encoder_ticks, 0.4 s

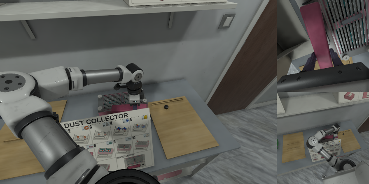R joints -45 109 100 116 76 73 33, 668 -88 148, -1 0 -100, 99 -17 -1, 45. Torso joints 677. Base. Camera 250 -18 672, 70 -15 -70, -21 -98 0
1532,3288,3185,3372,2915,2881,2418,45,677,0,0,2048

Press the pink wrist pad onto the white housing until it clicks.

1477,3262,3250,3379,2972,2836,2353,36,677,0,0,2048
